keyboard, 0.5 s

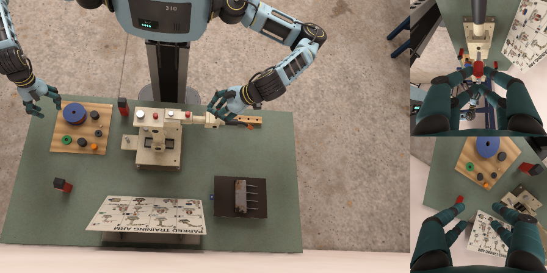R -455 972 428, 14 97 -22, 84 0 54, 45, tips 19 -31 131, 19 30 131, -19 30 131, -19 -30 131. L 123 842 390, -57 82 2, -4 0 -100, 11, tips 19 13 130, 19 -15 130, -19 -5 131, -19 5 131. Base. Camera 1325, 10 94 33, 99 -11 0

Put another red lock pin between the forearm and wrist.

L> a1 f4 x11
